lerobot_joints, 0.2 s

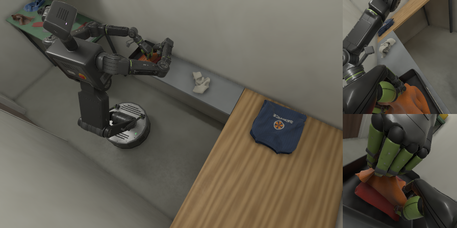R joints 48 46 -54 72 103 -64 -70, 519 -241 50, 2 11 -99, 24 97 11, 7, tips 15 36 125, 21 60 125, 4 57 125, -13 54 121, -28 58 109. L joints 74 -5 -90 68 92 -52 -31, 415 -207 107, 0 0 -100, 14 99 0, 0, tips 13 -48 122, 22 -48 125, 1 -52 126, -13 -47 122, -28 -49 110. Torso joints 444. Base. Camera -444 -830 1170, 38 20 -90, 38 -92 -4
{"right_j1.pos": 47.9, "right_j2.pos": 46.1, "right_j3.pos": -54.3, "right_j4.pos": 71.6, "right_j5.pos": 103.1, "right_j6.pos": -64.1, "right_j7.pos": -70.0, "right_grip.pos": 7, "right_thumb_x.pos": 15.1, "right_thumb_y.pos": 36.3, "right_thumb_z.pos": 124.7, "right_index_x.pos": 21.3, "right_index_y.pos": 59.6, "right_index_z.pos": 125.4, "right_middle_x.pos": 3.9, "right_middle_y.pos": 57.2, "right_middle_z.pos": 125.3, "right_ring_x.pos": -13.0, "right_ring_y.pos": 53.8, "right_ring_z.pos": 121.4, "right_little_x.pos": -28.1, "right_little_y.pos": 58.2, "right_little_z.pos": 109.1, "left_j1.pos": 73.6, "left_j2.pos": -5.3, "left_j3.pos": -89.9, "left_j4.pos": 67.8, "left_j5.pos": 92.2, "left_j6.pos": -52.3, "left_j7.pos": -31.1, "left_grip.pos": 0, "left_thumb_x.pos": 13.1, "left_thumb_y.pos": -48.2, "left_thumb_z.pos": 122.5, "left_index_x.pos": 22.3, "left_index_y.pos": -47.5, "left_index_z.pos": 124.7, "left_middle_x.pos": 1.0, "left_middle_y.pos": -51.7, "left_middle_z.pos": 126.0, "left_ring_x.pos": -12.9, "left_ring_y.pos": -47.0, "left_ring_z.pos": 122.0, "left_little_x.pos": -27.7, "left_little_y.pos": -49.0, "left_little_z.pos": 109.5, "t1.pos": 443.8, "forward.pos": 0.0, "left.pos": 0.0, "turn_left.pos": 0.0}

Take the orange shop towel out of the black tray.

{"right_j1.pos": 48.0, "right_j2.pos": 46.1, "right_j3.pos": -54.3, "right_j4.pos": 71.6, "right_j5.pos": 103.2, "right_j6.pos": -64.2, "right_j7.pos": -70.1, "right_grip.pos": 0, "right_thumb_x.pos": 15.1, "right_thumb_y.pos": 41.3, "right_thumb_z.pos": 124.7, "right_index_x.pos": 21.3, "right_index_y.pos": 54.6, "right_index_z.pos": 125.4, "right_middle_x.pos": 3.9, "right_middle_y.pos": 52.2, "right_middle_z.pos": 125.3, "right_ring_x.pos": -12.0, "right_ring_y.pos": 48.8, "right_ring_z.pos": 121.4, "right_little_x.pos": -27.1, "right_little_y.pos": 53.2, "right_little_z.pos": 109.1, "left_j1.pos": 73.6, "left_j2.pos": -5.3, "left_j3.pos": -89.9, "left_j4.pos": 67.8, "left_j5.pos": 92.2, "left_j6.pos": -52.3, "left_j7.pos": -31.1, "left_grip.pos": 0, "left_thumb_x.pos": 19.6, "left_thumb_y.pos": -77.5, "left_thumb_z.pos": 105.4, "left_index_x.pos": 18.5, "left_index_y.pos": -29.9, "left_index_z.pos": 115.9, "left_middle_x.pos": 4.6, "left_middle_y.pos": -39.7, "left_middle_z.pos": 119.9, "left_ring_x.pos": -12.9, "left_ring_y.pos": -46.8, "left_ring_z.pos": 121.9, "left_little_x.pos": -27.7, "left_little_y.pos": -49.0, "left_little_z.pos": 109.5, "t1.pos": 443.8, "forward.pos": 0.0, "left.pos": 0.1, "turn_left.pos": 0.0}
